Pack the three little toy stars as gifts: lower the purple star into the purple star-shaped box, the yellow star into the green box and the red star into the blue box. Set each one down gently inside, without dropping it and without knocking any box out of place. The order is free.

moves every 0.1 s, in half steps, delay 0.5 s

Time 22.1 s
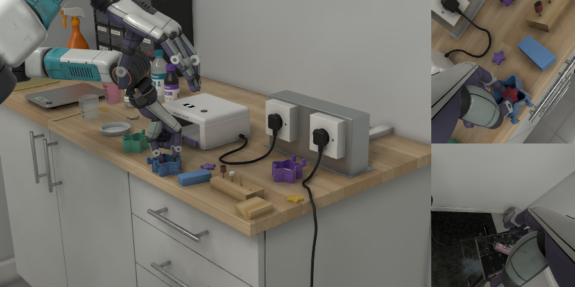C519 R478568521500600500599500488093t515490622i521603619m504605623r487605619l472601598e428545448 L464645639474596491410473467000t523448616i521417623m507464587r491468581l482468572e377592668

Lt499505503i500500501
hold
R497498500 L497502500t499505503
Lt500505502i500499499
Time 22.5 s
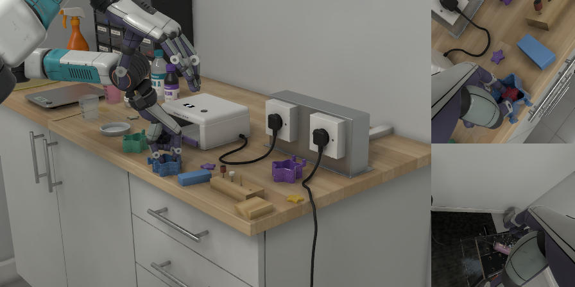C519 R477568521500600500599500488093t515490622i521603619m504605623r487605619l472601598e428545448 L464646639474596491409473467000t523448616i521417623m507464587r491468581l482468572e377592668

Lt500503501i500499499
hold
hold
Lt501501500
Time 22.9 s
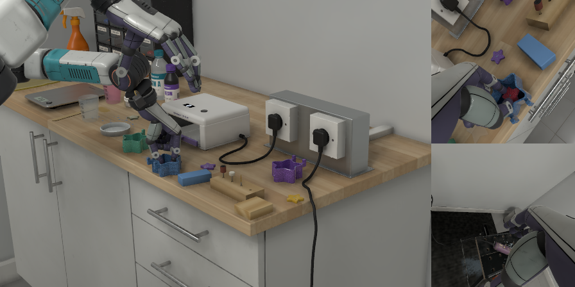C519 R477568521500600500599500488093t515490622i521603619m504605623r487605619l472601598e428545449 L464646640475596491409473467000t523450618i521418624m507464587r491468581l482468572e376592668

Lt501500500i500498500
hold
hold
L502498501495500514500t501499500
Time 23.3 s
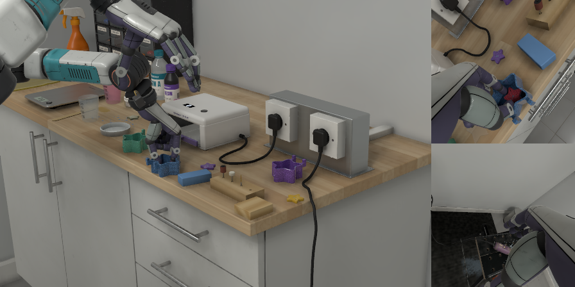C519 R477568521500600500599500488093t515490622i521603619m504605623r487605619l472601598e428545449 L464646640475596491409473467000t522453619i521419623m507464587r491468581l482468572e377592668

L502494501490500525500t501499499
L502490501494498518500i500499500
L498486499
L498474499501500496500
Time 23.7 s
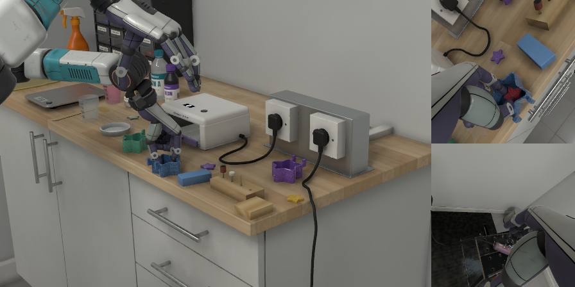C519 R478568521500600500599500488093t515490622i521603619m504605623r487605619l472601598e428545448 L464646640474596491409473467000t523452618i521419623m507464587r491468581l482468572e377592668

R500498500 L500464500503502490500t499501501
L497456500505500486500
L496452499506500485500
L497470500504500491500t499500500
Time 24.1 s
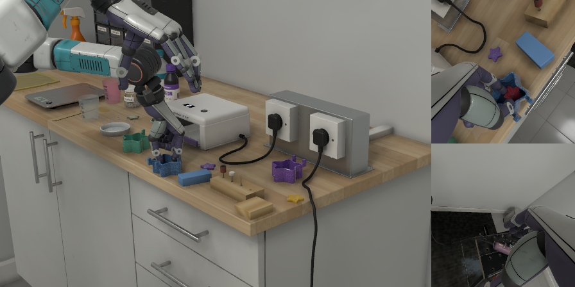C519 R478568521500600500599500488093t515490622i521603619m504605623r487605619l472601598e428545448 L464645639463592487414461468000t524451617i521418623m507464587r491468581l482468572e382586668

L500490500
hold
Lt499500500
L501498498501500498500
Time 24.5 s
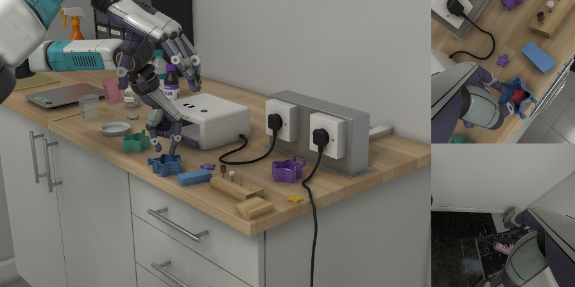C519 R478568521500600500599500488093t515490622i521603619m504605623r487605619l472601598e428545448 L464637639471595489411469467000t523452618i521418623m507464587r491468581l482468572e379590668

L514496501502492494500
L529494504504484491500
R500500500 L550498506508476489500
L566504508511472485500
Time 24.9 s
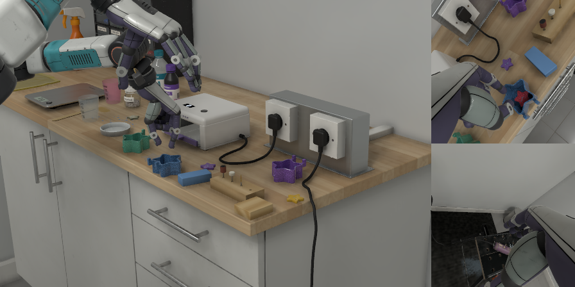C519 R478568521500600500599500488093t515490622i521603619m504605623r487605619l472601598e428545448 L464634640474596491410472467000t522451618i521418623m507464587r491468581l482468572e378592668

L571512507511470481500
L569516507511470481500e563422484
L553516506509474484500
L533514502507480487500
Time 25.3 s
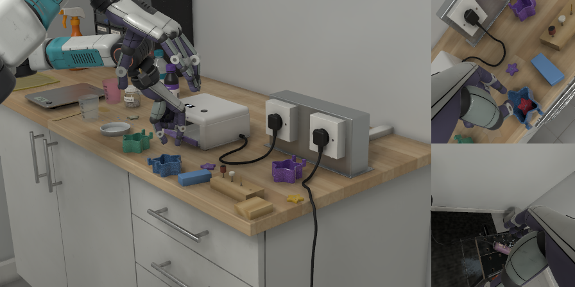C519 R477567521500600500599500488093t515490622i521603619m504605623r487605619l472601598e428545448 L469634640479597491412477459000t522451618i521418623m507464587r491468581l482468572e380589668

L516506499503488492500
L503502500
hold
hold
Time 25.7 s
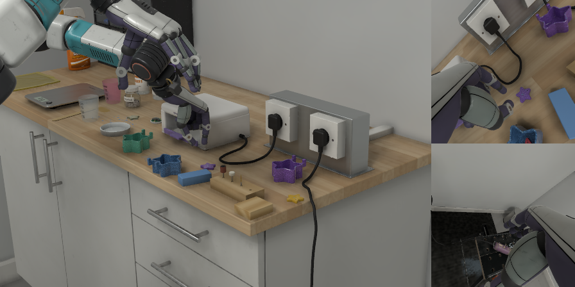C519 R478568521500600500599500488093t515490622i521603619m504605623r487605619l472601598e428545448 L484636642493600496421492439000t522451618i521418623m507464587r491468581l482468572e393572666

L500498500t499504502
hold
hold
hold
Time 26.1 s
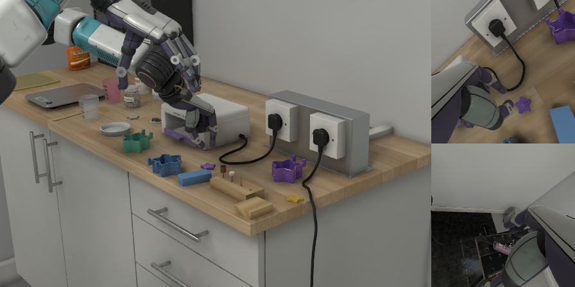C519 R478568521500600500599500488093t515490622i521603619m504605623r487605619l472601598e428545448 L488638642498600498426497433000t522451618i521418623m507464587r491468581l482468572e399567663

hold
hold
hold
L497498500
hold
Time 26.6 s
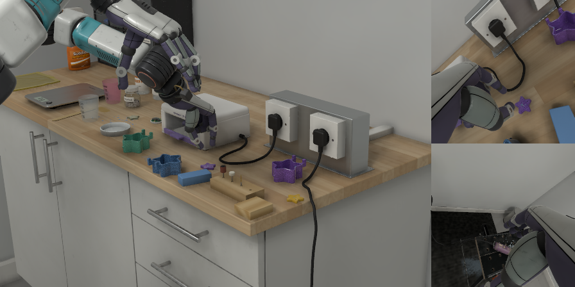C519 R478568521500600500599500488093t515490622i521603619m504605623r487605619l472601598e428545448 L488638642498600498426497433000t521455620i521418623m507464587r491468581l482468572e399567663

R501500498
hold
hold
hold
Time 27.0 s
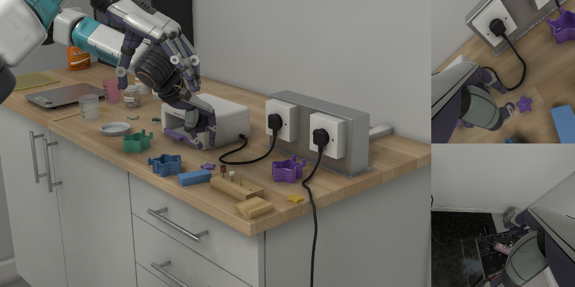C519 R477567521500600500599500488093t515490622i521603619m504605623r487605619l472601598e428545449 L487638642498600498426497433000t521455620i521418623m507464587r491468581l482468572e398567663

L496500502
L497508500t500499500
L497524498
L498536496
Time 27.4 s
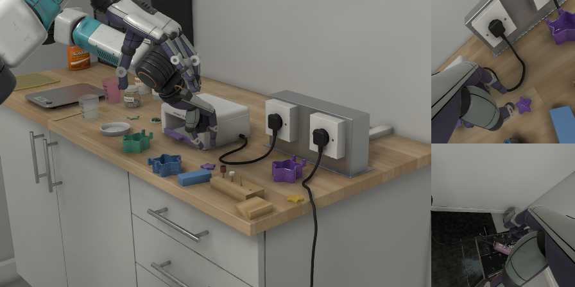C519 R478568521500600500599500488093t515490622i521603619m504605623r487605619l472601598e428545448 L488638642498600498426497433000t521455620i521418623m507464587r491468581l482468572e399567663

L499538494
L498532496
L498524499t500501500
L498518499
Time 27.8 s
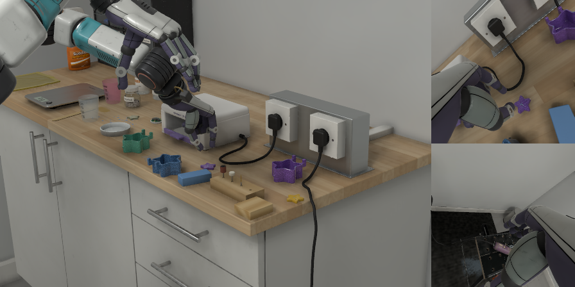C519 R477568521500600500599500488093t515490622i521603619m504605623r487605619l472601598e428545448 L488639642498600498426497433000t521455620i521418623m507464587r491468581l482468572e399567663

L498512499
L500506500t500499500
hold
hold
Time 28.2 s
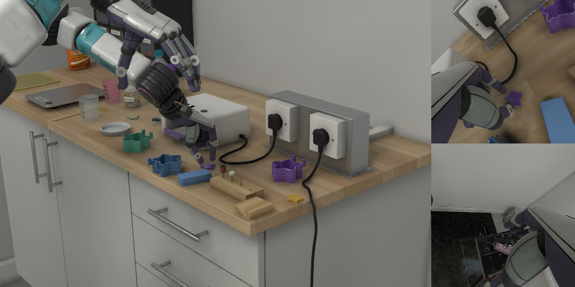C519 R477568521500600500599500488093t515490622i521603619m504605623r487605619l472601598e428545448 L487647641497600498426496433000t521454620i521418623m507464587r491468581l482468572e402567662

Lt499500500
hold
Lt500494497
Lt501494497
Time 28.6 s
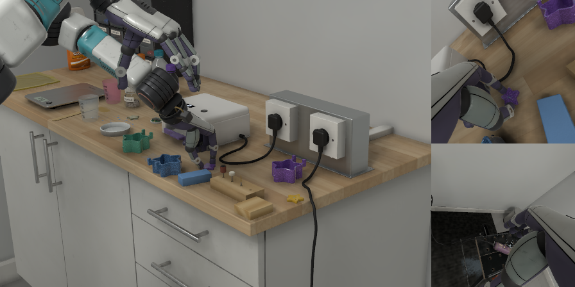C519 R477568521500600500599500488093t515490622i521603619m504605623r487605619l472601598e428545448 L487649641498600498426497433000t521455620i521418623m507464587r491468581l482468572e403567662

hold
Lt501495497
Lt500495497
Lt500495497
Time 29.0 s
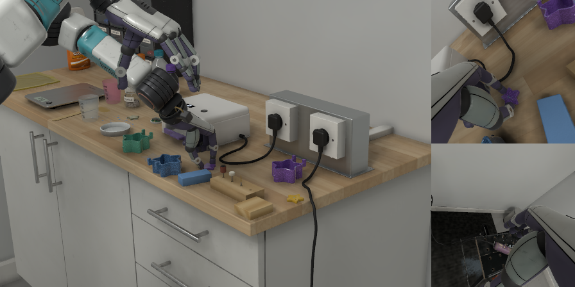C519 R477568521500600500599500488093t515490622i521603619m504605623r487605619l472601598e428545448 L487649641498600498426497433000t521454620i521418623m507464587r491468581l482468572e403567662

Lt500495497
Lt501495497
hold
R498498499 Lt500496498
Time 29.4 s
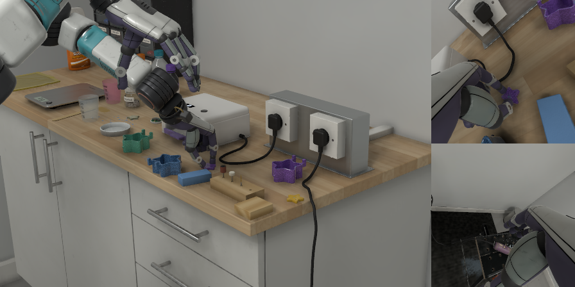C519 R477568521500600500599500488093t515490622i521603619m504605623r487605619l472601598e428545448 L487649641498600498426497433000t522449617i521418623m507464587r491468581l482468572e403567662

Li500503500
R502500501 Lt500498499i500503500
hold
Li500502500
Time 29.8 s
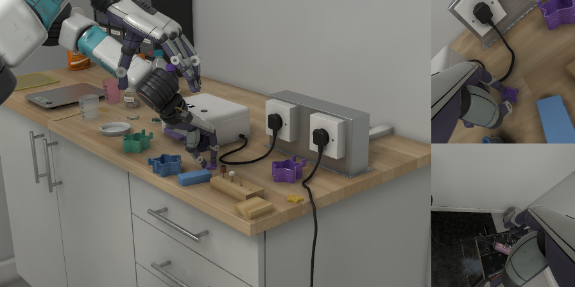C519 R477568521500600500599500488093t515490622i521603619m504605623r487605619l472601598e428545448 L488649641498600498426497433000t522447616i521416623m507464587r491468581l482468572e403567662

L498496499
L498494499
L500490500
L501486498
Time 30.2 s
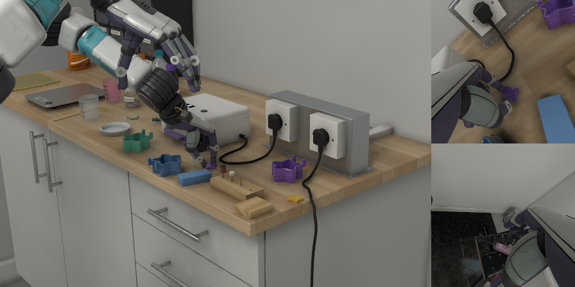C519 R478568521500600500599500488093t515490622i521603619m504605623r487605619l472601598e427545448 L487649641498600498426497433000t523447616i521416623m507464587r491468581l482468572e403567662

L501482498
L500484500
hold
hold
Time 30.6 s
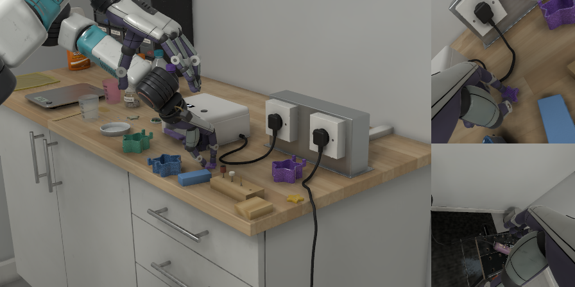C519 R478568521500600500599500488093t515490622i521603619m504605623r487605619l472601598e428545448 L487649641497600498426496433000t523447616i521416623m507464587r491468581l482468572e403567662

hold
L498478499
L498454499
L500434500
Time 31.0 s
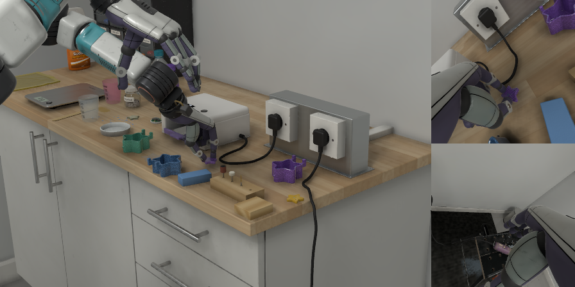C519 R477568521500600500599500488093t515490622i521603619m504605623r487605619l472601598e428545448 L487646641498600498426497433000t523447616i521416623m507464587r491468581l482468572e402566662

L500424500
L500428500
L498440499
R497498500 L496466499
L500490500
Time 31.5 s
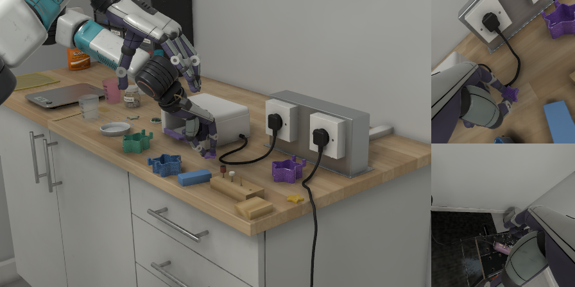C519 R478568521500600500599500488093t515490622i521603619m504605623r487605619l472601598e428545448 L487641641498600498426497433000t523447616i521416623m507464587r491468581l482468572e400566663

L504500498
hold
hold
hold
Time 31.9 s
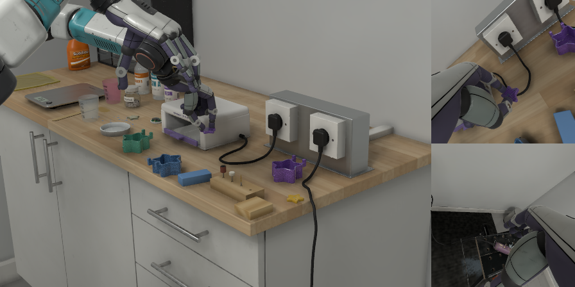C519 R477568521500600500599500488093t515490622i521603619m504605623r487605619l472601598e428545449 L487626641498600498426497433000t523447616i521416623m507464587r491468581l482468572e396565664

hold
L496500502
L495500504
hold
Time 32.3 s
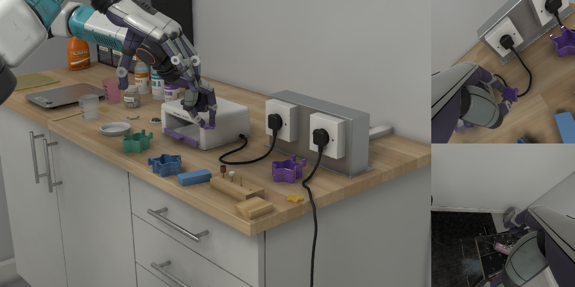C519 R478568521500600500599500488093t515490622i521603619m504605623r487605619l472601598e428545448 L488625641497600498426496433000t523447616i521416623m507464587r491468581l482468572e397564664

hold
hold
hold
L499498502
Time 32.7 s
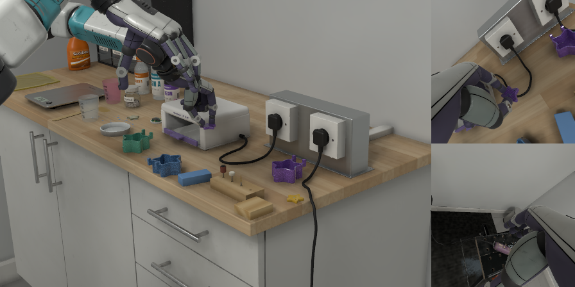C519 R478568521500600500599500488093t515490622i521603619m504605623r487605619l472601598e428545448 L487625641498600498426497433000t523447616i521416623m507464587r491468581l482468572e397565664

L498496506500498500500
L495496511500496500500
L492496514500496500500
L492496519500496500500e490502503
L490496520502496501500e488498503
L489496522502494501500e486506505
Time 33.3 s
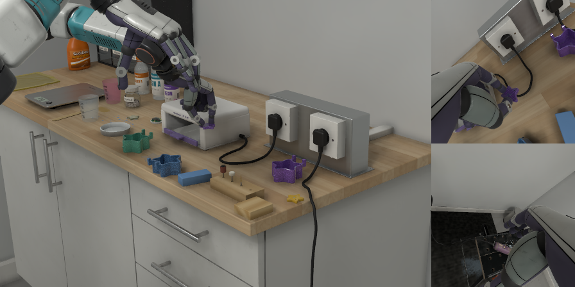C519 R478568521500600500599500488093t515490622i521603619m504605623r487605619l472601598e428545448 L487625642498600498426497433000t523447616i521416623m507464587r491468581l482468572e396565664

L488498523500492500500e486510505
L487500525500492500500e484508506
L485500524500494500500e484514506
L485500521500494500500e481514506
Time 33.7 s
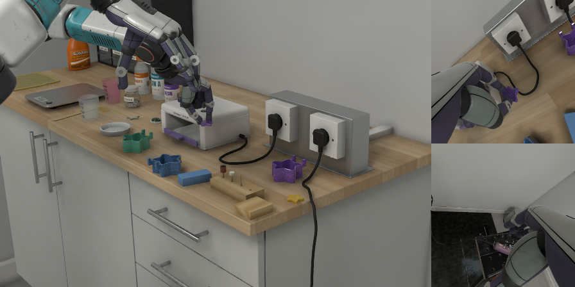C519 R477568521500600500599500488093t515490622i521603619m504605623r487605619l472601598e428545448 L486624645498600498428497430000t523447616i521416623m507464587r491468581l482468572e394567665

L487502518497494500500e488512503
L488506516496494502500e488526503
L489508512498494503500e492524504
Re498498499 L490508507498496503500e493512503
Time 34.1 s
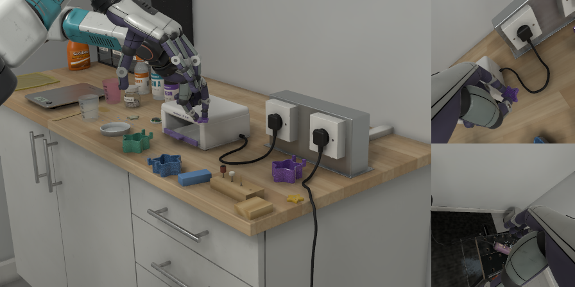C519 R478568521500600500599500488093t515490622i521603619m504605623r487605619l472601598e428545448 L483624650497600497432496427000t523447616i521416623m507464587r491468581l482468572e391568666

Re498500499 L494510501497498500500e496512502
L498508496497498500500e499520502
Re498500499 L501508491496500502500e506524499
R498498499 L504508488496502502500e510526500
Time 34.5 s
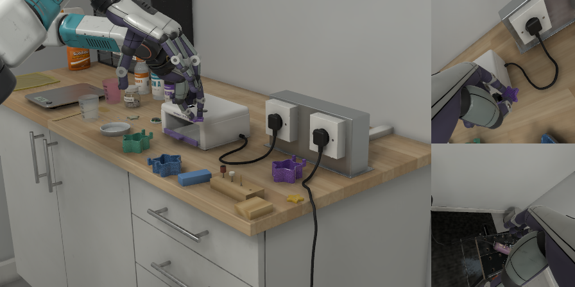C519 R478568521500600500599500488093t515490622i521603619m504605623r487605619l472601598e427545449 L481625654497600495435494424000t523447616i521416623m507464587r491468581l482468572e388573667

L507504483497502500500e514522498
L508504481499504502500e515520496
L511502481499504502500e518516496
L512500479499504502500e518512496
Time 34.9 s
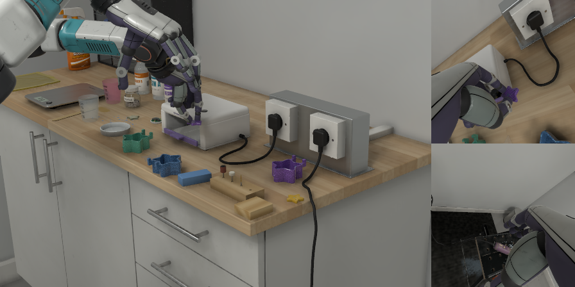C519 R478568521500600500599500488093t515490622i521603619m504605623r487605619l472601598e428545448 L480627654496600493437492423000t523447616i521416623m507464587r491468581l482468572e387577667

L512496479499504502500e518508496
L512496479500504500500e515504496
L511494481500506500500
L510492483
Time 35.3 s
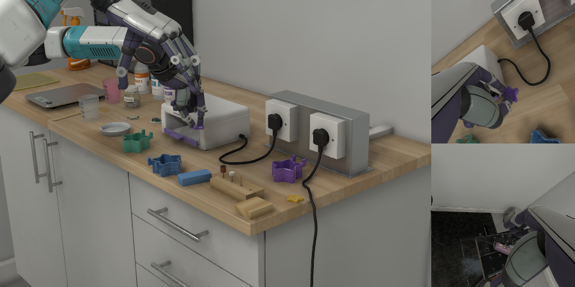C519 R478568521500600500599500488093t515490622i521603619m504605623r487605619l472601598e428545448 L482628650494599491435489425000t523447616i521416623m507464587r491468581l482468572e390582667

L509492484502504501500e512502497
R497498500 L508492486e512496497
L507492490501502498500e510498497
L507496490500504500500e510498497
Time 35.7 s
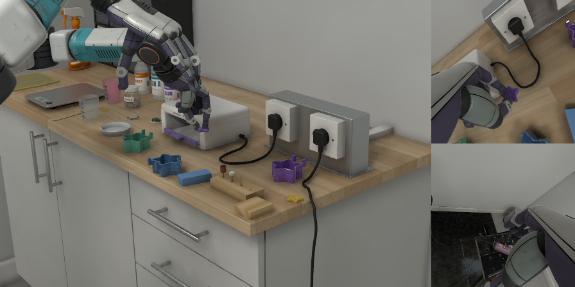C519 R478568521500600500599500488093t515490622i521603619m504605623r487605619l472601598e428545448 L485628646493599491433489427000t523447616i521416623m507464587r491468581l482468572e394584666

L506496492
R498498499
hold
L498500499
